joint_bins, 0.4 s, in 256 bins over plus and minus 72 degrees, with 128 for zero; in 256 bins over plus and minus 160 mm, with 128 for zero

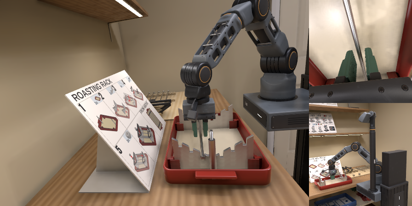R joints -42 40 87 0 53 -45, 449 346 56, 0 0 -100, 100 -6 0, 20. Torso joints 519. Base. Camera 486 909 332, 17 -95 -28, -98 -13 -14

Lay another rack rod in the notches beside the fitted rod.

139 112 136 128 135 116 54 128 128 128 128
